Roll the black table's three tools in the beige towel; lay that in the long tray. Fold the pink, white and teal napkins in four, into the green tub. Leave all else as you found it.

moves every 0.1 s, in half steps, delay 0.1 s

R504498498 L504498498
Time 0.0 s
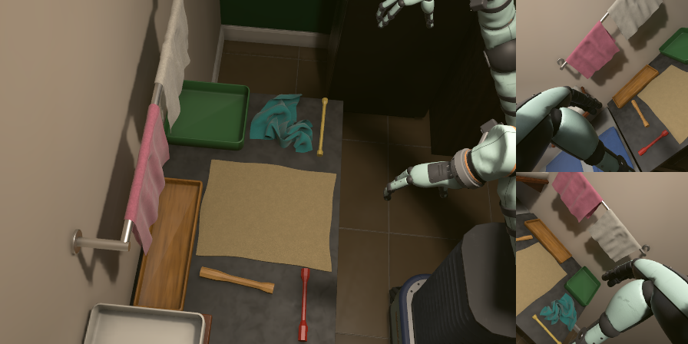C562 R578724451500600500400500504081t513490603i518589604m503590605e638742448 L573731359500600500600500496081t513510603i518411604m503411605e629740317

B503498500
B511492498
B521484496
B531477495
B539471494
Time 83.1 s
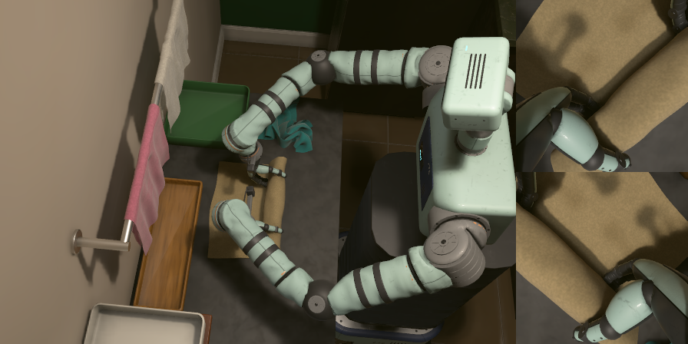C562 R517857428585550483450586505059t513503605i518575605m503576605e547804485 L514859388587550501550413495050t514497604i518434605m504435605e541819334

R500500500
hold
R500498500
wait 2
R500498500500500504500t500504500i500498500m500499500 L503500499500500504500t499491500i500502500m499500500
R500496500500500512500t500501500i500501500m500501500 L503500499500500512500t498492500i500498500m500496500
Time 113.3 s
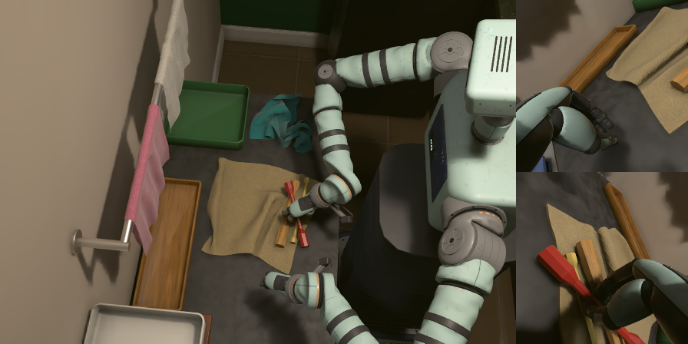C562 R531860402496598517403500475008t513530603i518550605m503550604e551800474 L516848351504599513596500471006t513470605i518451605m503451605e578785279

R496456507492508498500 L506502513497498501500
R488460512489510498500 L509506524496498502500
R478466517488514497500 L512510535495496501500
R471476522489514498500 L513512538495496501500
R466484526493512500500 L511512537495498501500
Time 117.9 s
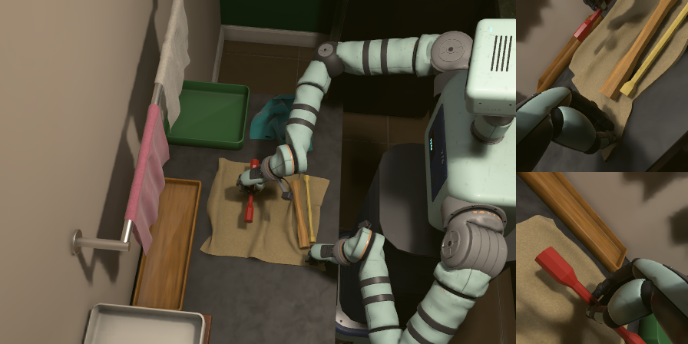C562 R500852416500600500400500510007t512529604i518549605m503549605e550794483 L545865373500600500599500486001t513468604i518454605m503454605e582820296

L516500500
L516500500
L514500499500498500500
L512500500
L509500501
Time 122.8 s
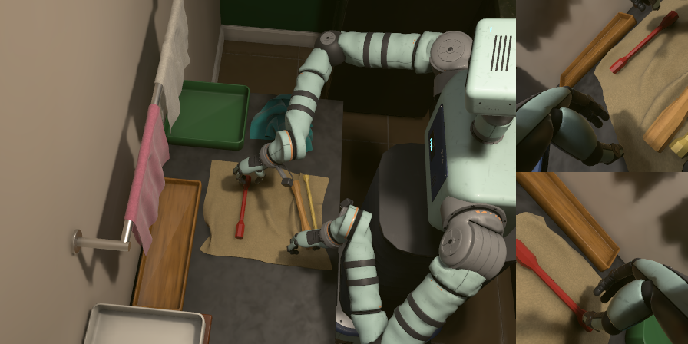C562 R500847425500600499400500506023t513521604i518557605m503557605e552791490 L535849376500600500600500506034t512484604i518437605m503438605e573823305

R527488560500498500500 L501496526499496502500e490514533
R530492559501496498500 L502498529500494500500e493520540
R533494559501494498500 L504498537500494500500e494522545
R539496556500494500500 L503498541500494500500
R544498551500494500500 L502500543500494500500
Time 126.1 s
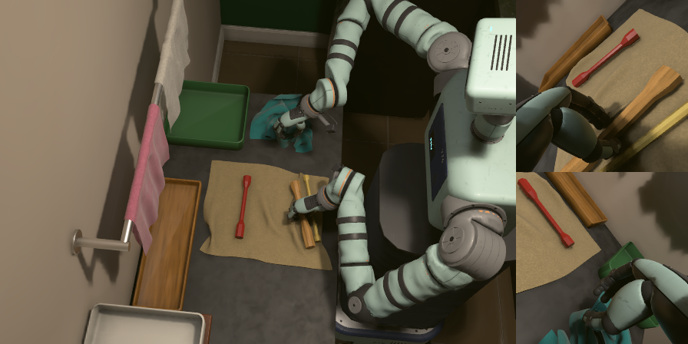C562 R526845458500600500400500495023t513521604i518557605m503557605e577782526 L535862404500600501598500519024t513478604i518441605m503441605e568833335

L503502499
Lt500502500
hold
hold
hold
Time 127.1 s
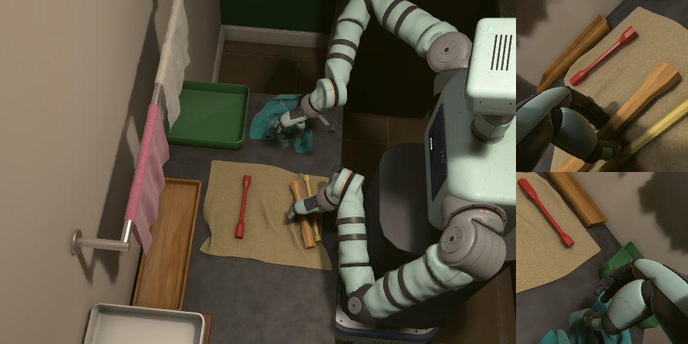C562 R526845458500600500400500495023t513521604i518557605m503557605e577782526 L535863404500600501598500519026t513480604i517442605m503441605e568832334

hold
Li501499501
Lt500497500i500502500m500504500
Lt500496500i500504500m500505500
Lt500496500i500505500
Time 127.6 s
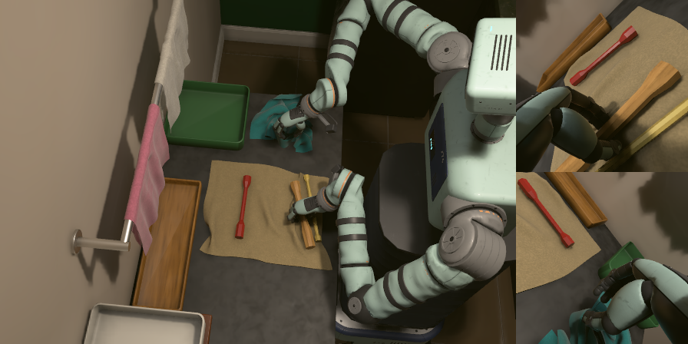C562 R526845458500600500400500495023t513521604i518557605m503557605e577782526 L535863404500600501598500519025t513479604i518442605m503442605e568832334

Lt500496500i500504500m500504500
Lt500501500i501500500m500500501
Lt500496499i500502499m500502499
Lt501492498i500505499m500504499
Lt501491498i499506499
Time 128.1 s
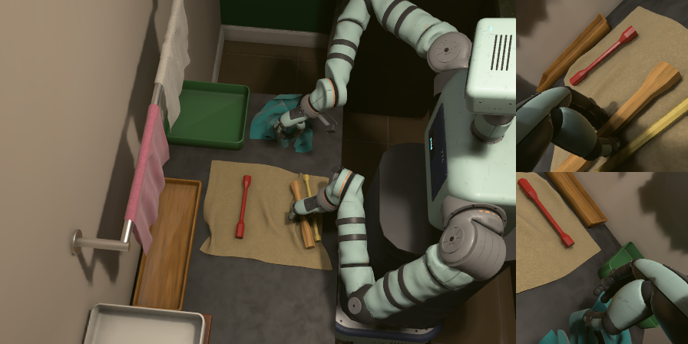C562 R526845458500600500400500495023t513521604i518557605m503557605e577782526 L535863404500600501598500519017t513476604i518446605m503446606e568832334

Lm500503499
Lt500492498m500503499
Li500505499m500504499
Lt501491498i500505498
Li500506498
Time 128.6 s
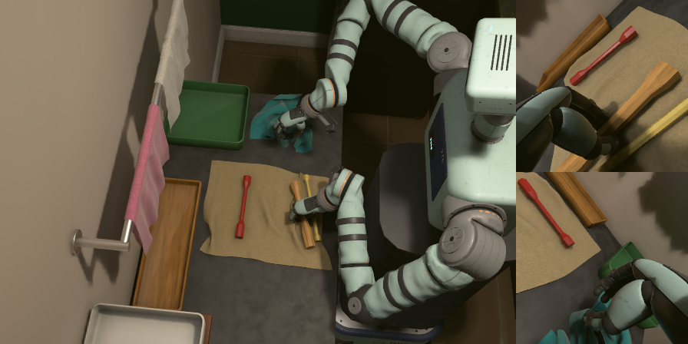C562 R526845458500600500400500495023t513521604i518557605m503557605e577782526 L535863404500600501598500519014t513474604i518448605m503448605e568832334

L501496498
L501490498
L501484498t500492498i500505499
L502480501t500493498i500504499
L500476500497500501500
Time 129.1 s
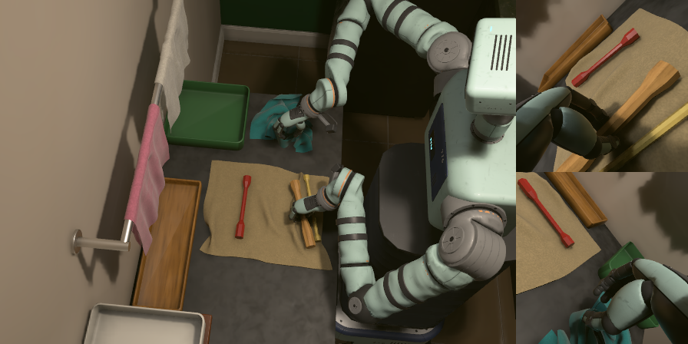C562 R526845458500600500400500495023t513521604i518557605m503557605e577782526 L535862404500600501598500519013t513474604i518448605m503448606e569833335

L496474500497502501500t500494499m500503499e495496509
L495476501500504500500t500495499i500503499
L490480501500504500500
R502498497 L490486501t500495499i500502500m500502500
L493490500500502500500t500496499
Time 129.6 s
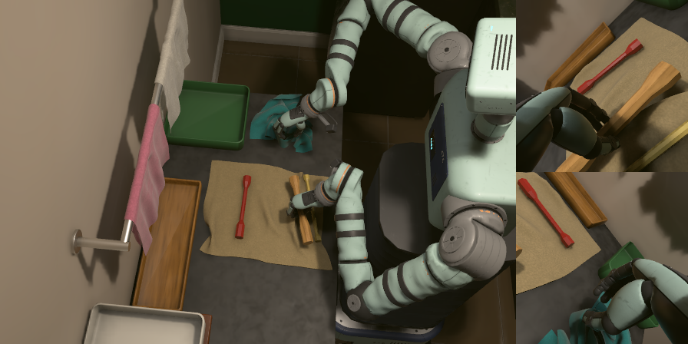C562 R526845458500600500400500495023t513521604i518557605m503557605e577782526 L533856404500600500599500516014t513475605i518448605m503448606e568832336

L496492500i499501500
Lt500497499m501502499
L501496498t500498499
Lm500501499
hold
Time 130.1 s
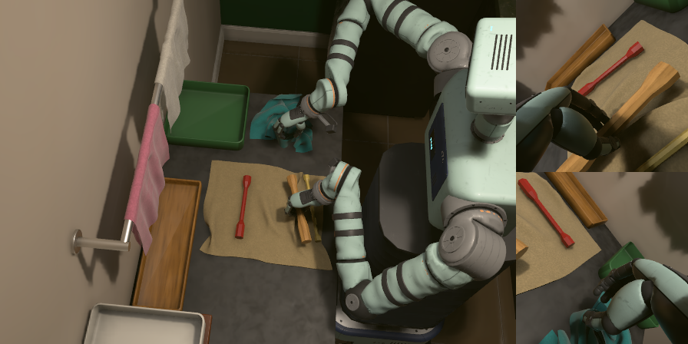C562 R526845458500600500400500495023t513521604i518557605m503557605e577782526 L532855405500600500599500516015t513475604i517448606m504448606e567831337

L498496499500502500500t500495499m500501499
L491496499500504500500t500493499i500503499m500502499
L480494502500506500500t501492498i500504498m500503499
L468494502500510500500
L461494503502512501500t500494499i500504499e459464487
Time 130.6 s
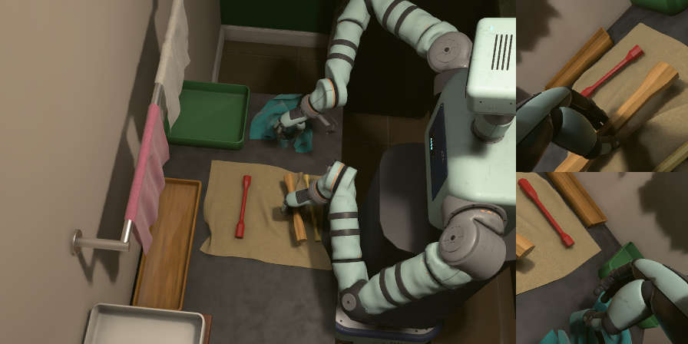C562 R526845458500600500400500495023t513521604i518557605m503557605e577782526 L528855405500600500599500512011t513473604i517449605m503449605e564829336

L460494504502512501500e460464488
L460494504500512500500t500496499i500503499e466466491
L460494504500512500500t500497499i500502499e471468494
L460496504502512501500i500501500e475472495
L460498504502510501500t499500500e479476497
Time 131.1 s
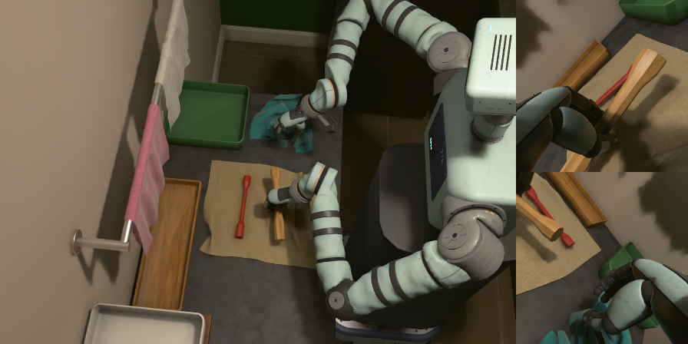C562 R526845458500600500400500495023t513521604i518557605m503557605e577782526 L517855407500600500600500501007t513470603i517451604m503450605e554820334

L461500503500508500500t500501501i500499501e481478501
L461502503500508500500e485480503
L462506506502508501500t500501500e486482504
L467514504502508501500
L473520503502506501500
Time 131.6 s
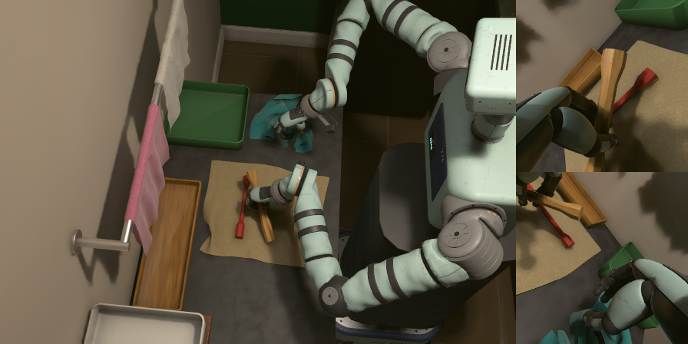C562 R526845458500600500400500495023t513521604i518557605m503557605e577782526 L505857408501600500600499492009t513472604i517450605m503451605e549814334

L484524500501504503500
L497524498
L501518498
L503512499
hold
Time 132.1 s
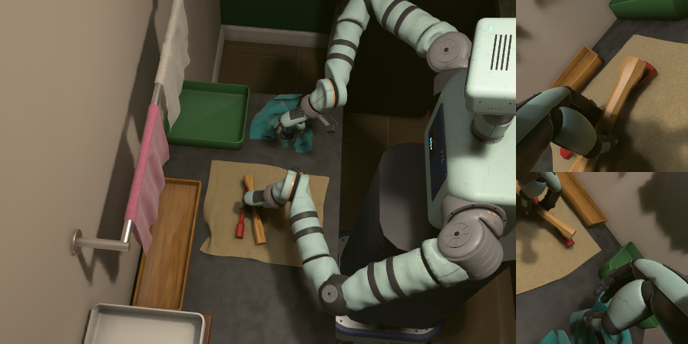C562 R526845458500600500400500495023t513521604i518557605m503557605e577782526 L502863409500600500599500490009t513472604i517450605m503451605e549815335

Lt500501501i500498500m500497501
hold
hold
hold
Lt500505500i500496500m500495500
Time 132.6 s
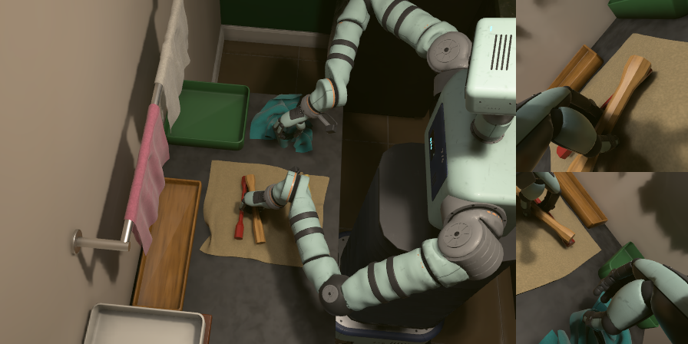C562 R526845458500600500400500495023t513521604i518557605m503557605e577782526 L502864409500600500599500490012t513473605i517448605m503449605e550815335

hold
hold
hold
hold
hold
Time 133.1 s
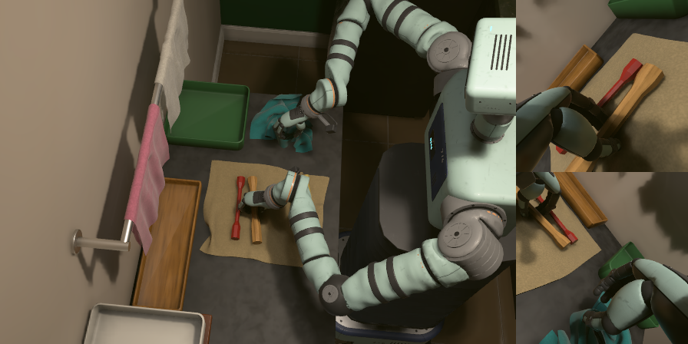C562 R526845458500600500400500495023t513521604i518557605m503557605e577782526 L502864409500600500599500490021t513478605i517444605m503444605e550815335

hold
Ri500501500m501501500 L503482499
R505498496t500504499i500498499m501500500 L504464498
R510496487t500501500i500499500 L502450492501500498500
R516496477500498500500t500503500 L502442485e487476483
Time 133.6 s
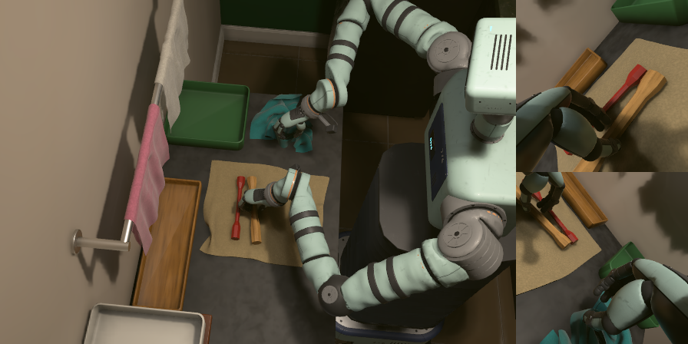C562 R527845457500600500400500495022t513523604i518556605m504557605e577782526 L502859409500600500599500490021t513478605i517444605m503444605e549814335

R520498463t501506499i500497500m500499500 L499448467503502499500
R523500453500498500500t501508498i500496499m500498500 L491462448
R523502444500496500500t500497501i500501501m500500501 L490472438503502499500
R523502444500496500500 L489478436
R522502446i500503501 L486482436503500499500
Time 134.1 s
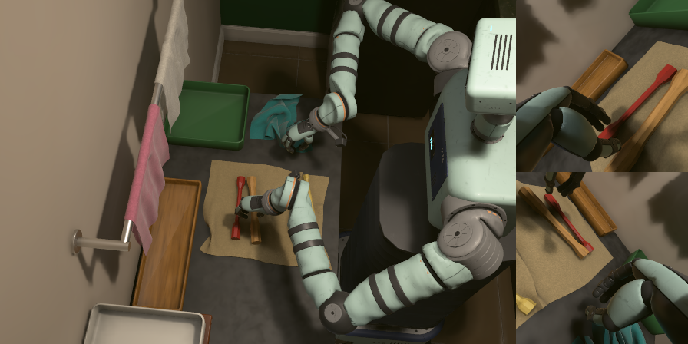C562 R532846446500600500400500492017t513526604i518555605m504556605e572787521 L501848397500600503599500488021t513478605i517444605m503444605e549809324

R522502446500498500500e467524457 L486484436503500499500
R522502443500496500500t500499500e466522455 L486488436
R520504442 L485492435503502499500
R520508442500498500500 L484494437
R520512438500496500500 L481496438503500499500
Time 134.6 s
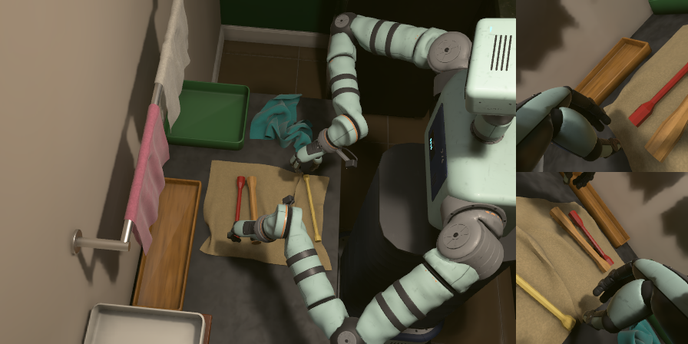C562 R537848430500600500400500490022t513522605i518557606m504557605e564795509 L496845380501600505599500487021t513478605i517444605m503444605e553804309

R518516438 L478496443503500499500
R516518442500498500500 L478496447503502499500
R513518447e485524450 L479498453503502499500
R510518455499498502500e490518457 L481496461
R509514468 L486496473502500501500
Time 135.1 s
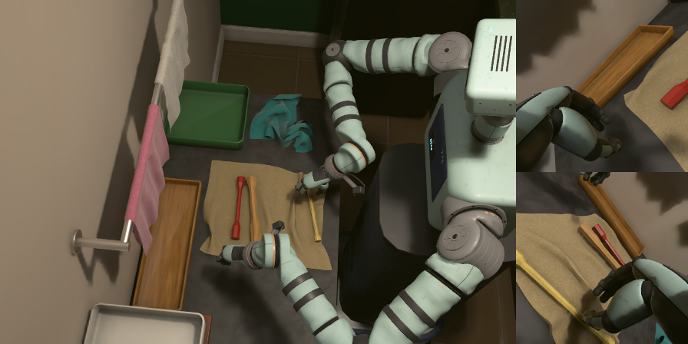C562 R541853414500600500401500488022t513522605i518557606m504557605e559804493 L490845365502600508599499486021t513478605i517444605m503444605e558800299

R508508479498498499500 L491498483
L496498491
R503498499 L501496498
hold
hold
hold
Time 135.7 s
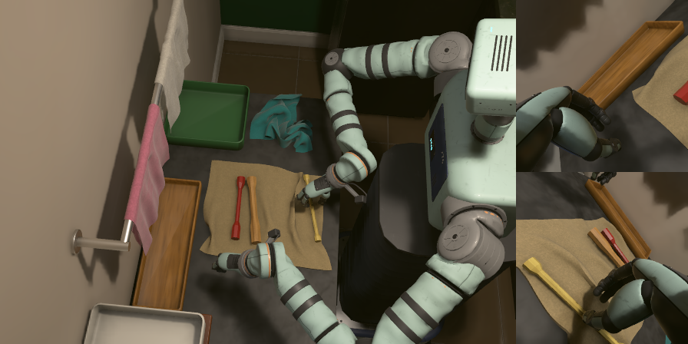C562 R542855410501600500401501487022t513522605i518557606m504557605e558806488 L488845361501600509599500486021t513478605i517444605m503444605e559799297

hold
L502496504
R502498504 L503496506
hold
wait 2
R502502501
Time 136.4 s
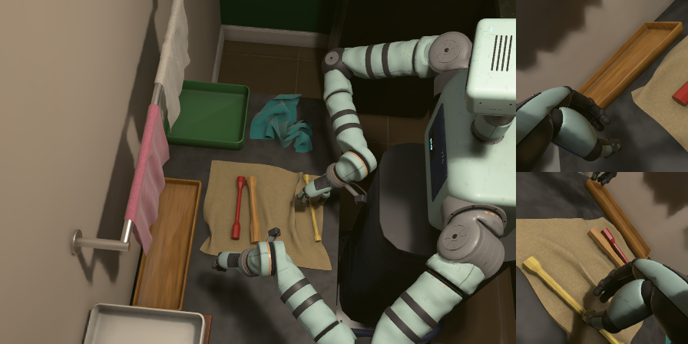C562 R542855410501600500401501487022t513522605i518557606m504557605e558806488 L488845362501600508599500486021t513478605i517444605m503444605e559799298

R502508501
R502516501
R502520501
R503520502
R503520502
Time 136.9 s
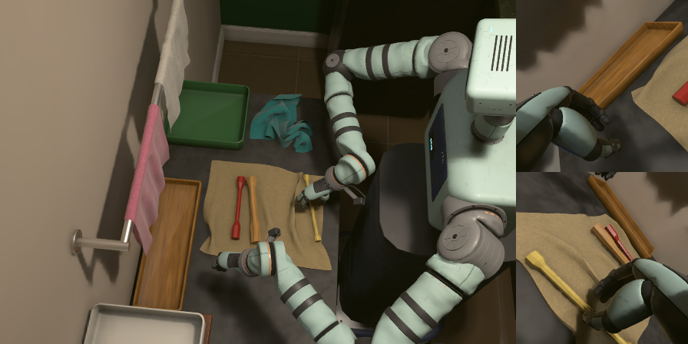C562 R542860410501600500401501487022t513522605i518557606m504557605e559808488 L488845362501600508599500486021t513478605i517444605m503444605e559799298

R502518501
R502516501
R502510501
R502506501
R502502501
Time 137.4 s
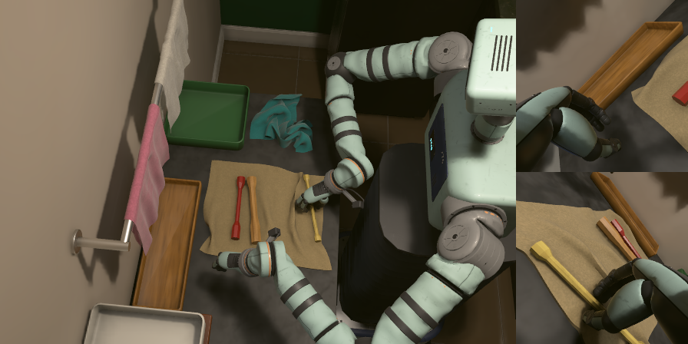C562 R542864410501600500401501487022t513522605i518557606m504557605e561810488 L488845362501600508599500486021t513478605i517444605m503444605e559799298

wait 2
Rt500506500i500494500m500495500
hold
Ri500494500m500494500
Rt500505500i500495500m500494500
Rt500504499i500496499m500498499
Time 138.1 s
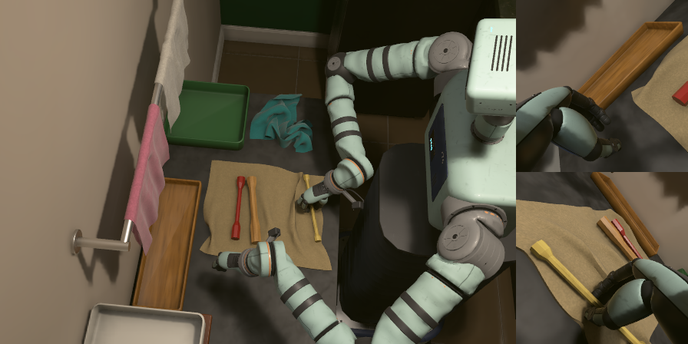C562 R542865410501600500401501487013t513527605i518551606m504552606e561810488 L488845362501600509599500486021t513478605i517444605m503444605e559799298

Rt500509498i499494498m500497499
Rt501511496i499493497m500497498
Rt501509497
hold
Ri500495499
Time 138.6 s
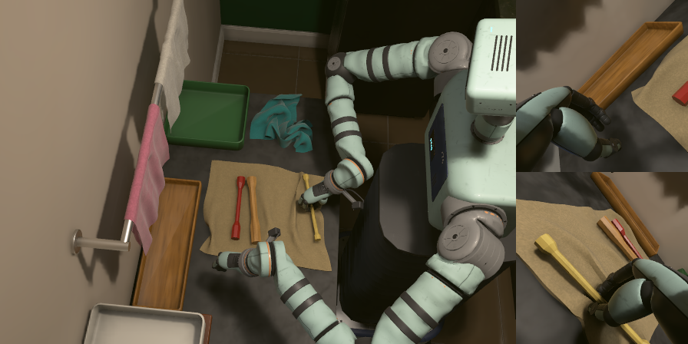C562 R542865410501600500401501487001t513533603i517546604m504548604e561810488 L488845362501600509599500486021t513478605i517444605m503444605e559799298

hold
hold
hold
R502492501m500499500
R502484501t500505498i500496498e491490499
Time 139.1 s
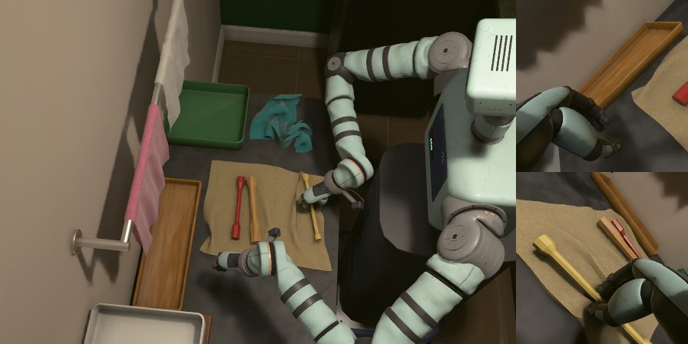C562 R542865410501600500401501487001t513533603i518546605m504547604e561810488 L488845362501600508599500486021t513478605i517444605m503444605e559799298

R499476502
R496474502t500504499i500497499
R493472500 L502496501
R490474501502502501500t500505499i499496499
R487478502
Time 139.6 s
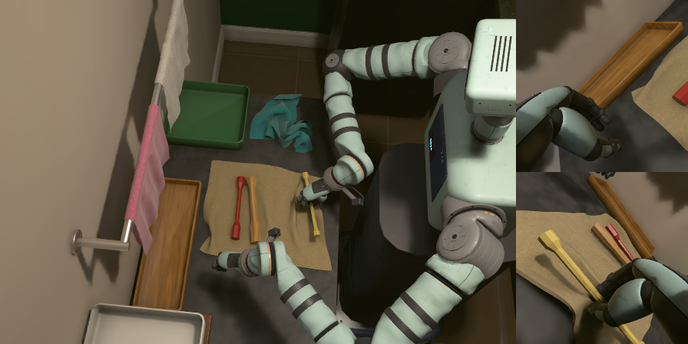C562 R541859410501600500401501487001t513533603i518546605m504547604e559808488 L488845362501600509599500486021t513478605i517444605m503444605e559799298

R487484502t500504499
R490488501t500503499i500497499
R493492500t500501499i500498499
R496494502m500500501
Rt501500500i500499500m500501501
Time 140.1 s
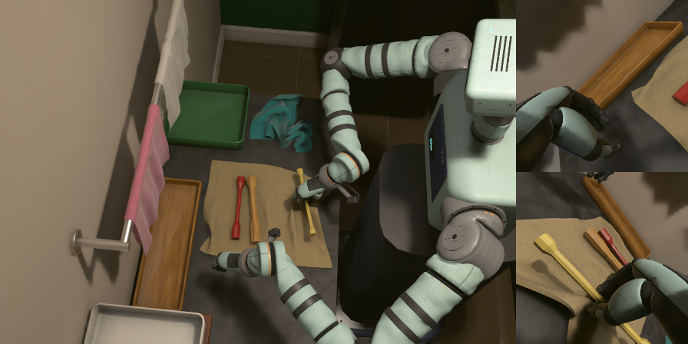C562 R537856410500600500401500488001t513533604i517546605m504547604e558805488 L488845362501600508599500486021t513478605i517444605m503444605e559799298

Rt500501500i500498500m500500501
Rt501503500
Rt500503499
Rt500502499
R504500500t500501500
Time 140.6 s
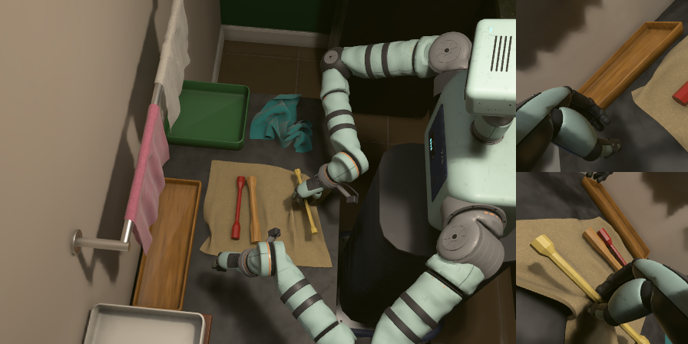C562 R537856411500600500401500488002t513533604i517546605m504547605e557805488 L488845362501600508599500486021t513478605i517444605m503444605e559799298

R509504501
R511508502t500501500
R515512502
R518516501
R518518501i500499500
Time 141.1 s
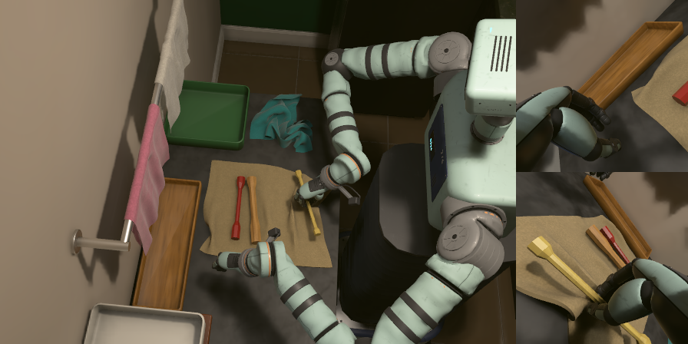C562 R539858411500600500401500488002t512532604i517546605m504547605e559807488 L488845362501600509599500486021t513478605i517444605m503444605e559799298

R518518501t501500500
R516516500e503506499
R513512501
R511508502
R509504501
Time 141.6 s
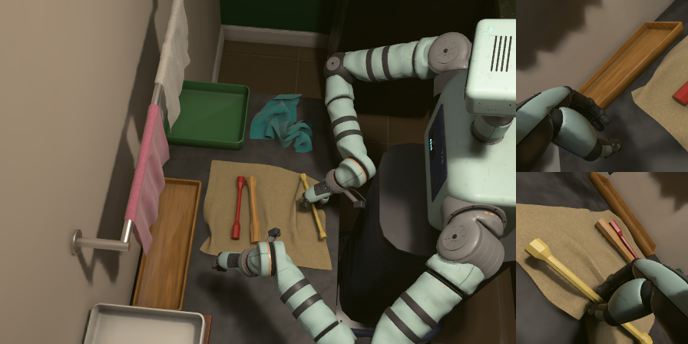C562 R543863410500600500401500488002t513532604i517546606m504547605e560810488 L488845362501600508599500486021t513478605i517444605m503444605e559799298

Rt500501500
hold
R502500501
hold
Rt500501500
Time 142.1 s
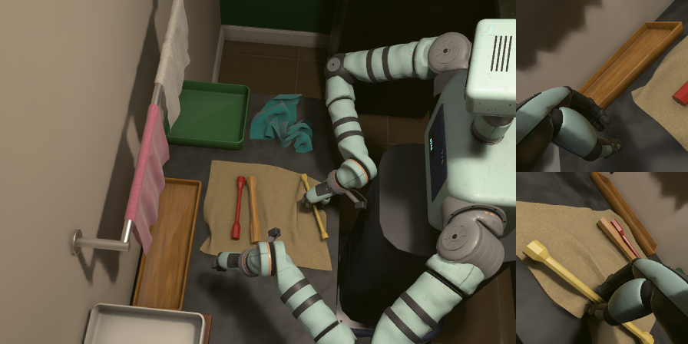C562 R544864410500600500401500488002t513532604i517546606m504547605e561811488 L488845362501600508599500486021t513478605i517444605m503444605e559799298

Rt500497500i500503500m500504500
Rt500492500i500508500m500508500
Rt500491500i500510500m500509500
Rt500492500i500510500m500508501
Rt500496500m499506501
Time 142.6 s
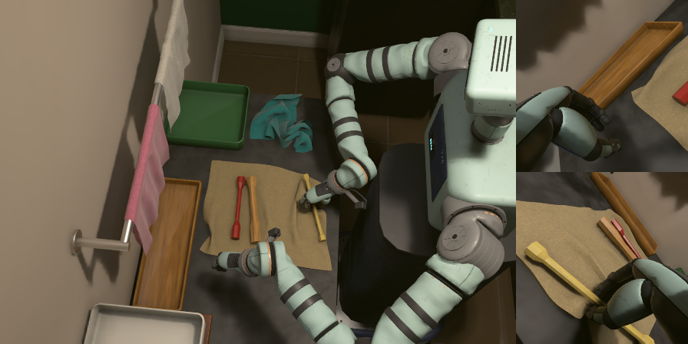C562 R544864410500600500401500488014t512526604i517552605m504553605e561811488 L488845362501600508599500486021t513478605i517444605m503444605e559799298

Ri500502500
Rm500501500
Rm500499500
hold
hold
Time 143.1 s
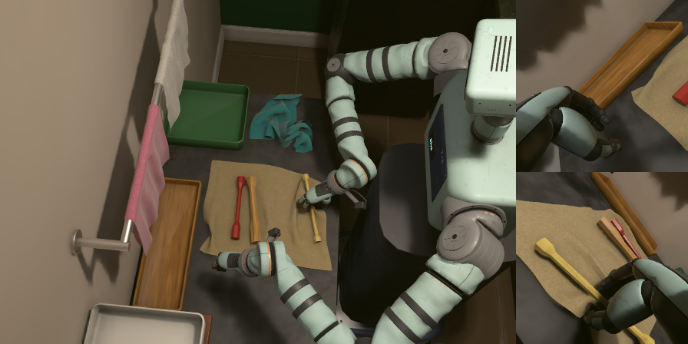C562 R544864410500600500401500488023t512522604i517557605m503558606e561811487 L488845362501600508599500486021t513478605i517444605m503444605e559799298

hold
hold
hold
R502492501
R502486501
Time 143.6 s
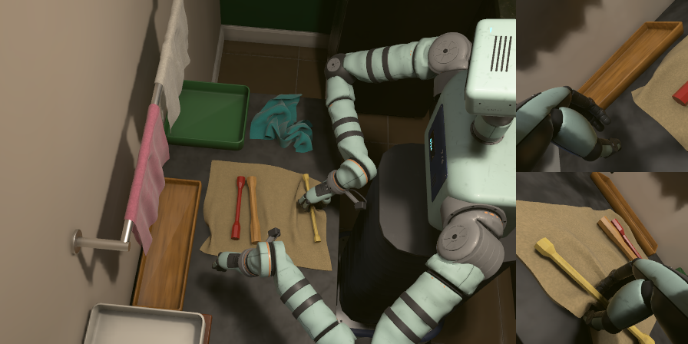C562 R544864410500600500401500488022t512522604i517557605m503557606e561811488 L488845362501600508599500486021t513478605i517444605m503444605e559799298

R502480501
R501476498500498500500
R500478496
R501480491
R500482488
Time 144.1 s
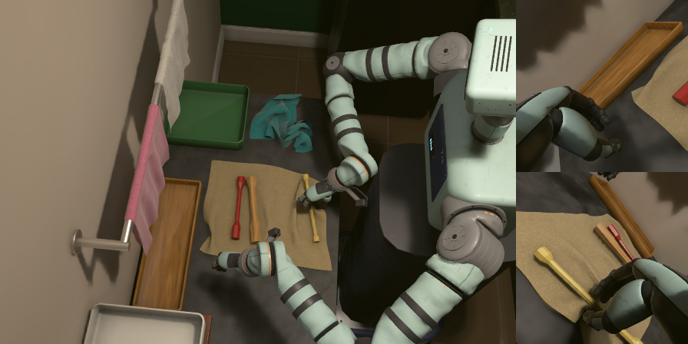C562 R543859410501600500401501487022t512522604i517557605m503557606e560809487 L488845362501600508599500486021t513478605i517444605m503444605e559799298

R498486487
R499492490
R501494494
R502496497
hold
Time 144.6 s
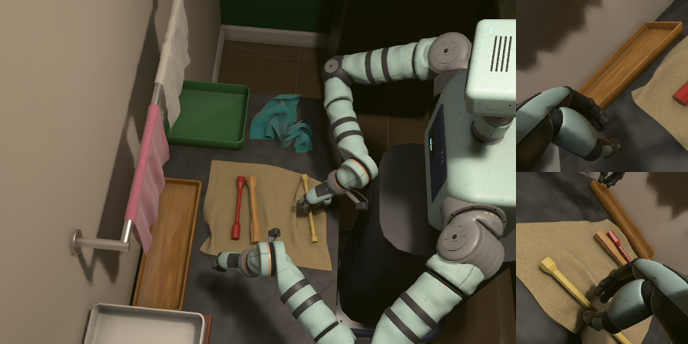C562 R543857407501600500401501487022t512522604i517557605m503557606e559809484 L488845362501600509599500486021t513478605i517444605m503444605e559799298

hold
hold
hold
hold
hold
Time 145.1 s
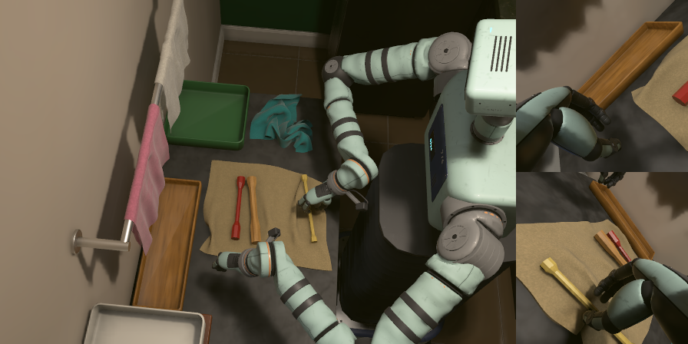C562 R543857406501600500401501487022t512522604i517557605m503557606e559809484 L488845362501600509599500486021t513478605i517444605m503444605e559799298

hold
hold
hold
hold
hold
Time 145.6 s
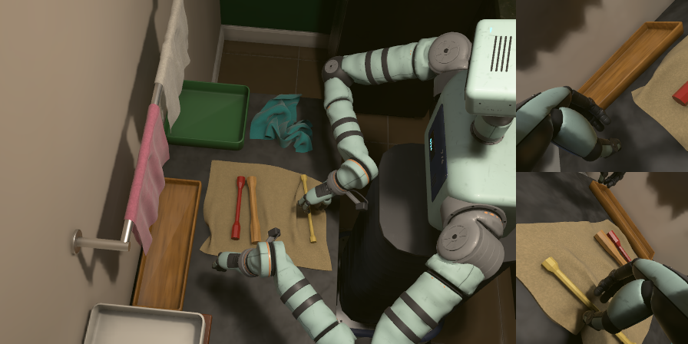C562 R543857406501600500401501487022t512522604i517557605m503557606e559809484 L488845362501600509599500486021t513478605i517444605m503444605e559799298

hold
hold
hold
R497500501t500502500i500497500m500497500
R494504499t501504499i500497499m500498499
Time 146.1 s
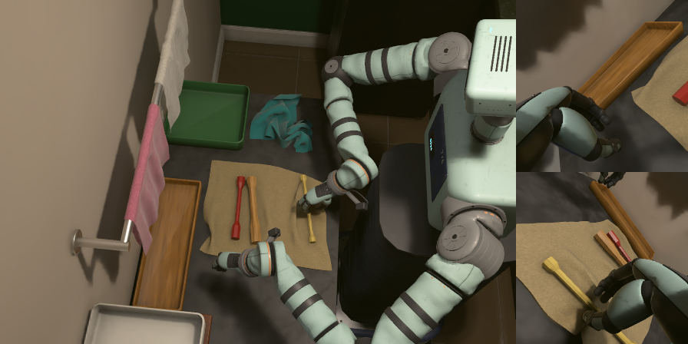C562 R543857406501600500401501487022t512522604i517557605m503557606e559809484 L488845362501600509599500486021t513478605i517444605m503444605e559799298

R492508498499502502500t500502500i500498500m500498500
R493510500499504502500
R497514501
R500516500e499500497
R502514501
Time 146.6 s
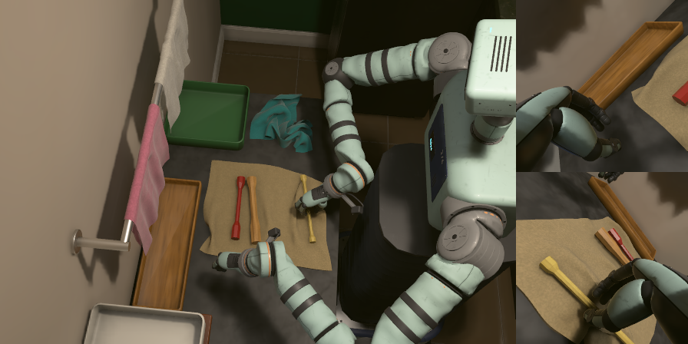C562 R541861406500600500401500489018t513524604i517554605m503555606e559810483 L488845362501600509599500486021t513478605i517444605m503444605e559799298

R502512501
R502510501
R502506501
hold
hold
